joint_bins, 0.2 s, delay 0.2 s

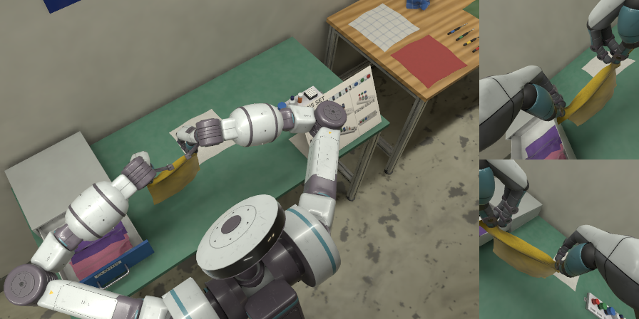R joints 107 51 -68 128 62 -91 64, 632 -124 353, 0 -1 -100, 99 13 0, 0, tips 23 62 150, 30 80 154, 6 55 152. L joints 115 45 -79 126 63 -86 69, 634 61 352, 1 0 -100, -98 18 -1, 0, tips 20 -47 154, 30 -63 155, 6 -59 154. Torso joints 474. Base. Camera -260 201 1742, 46 -27 -85, -57 -82 -5

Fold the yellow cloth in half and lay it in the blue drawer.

131 116 125 124 127 126 134 0 128 128 128 128 128 128 128 128 128 127 140 131 128 131 133 117 0 128 128 128 128 128 128 128 128 128 127 128 128 128
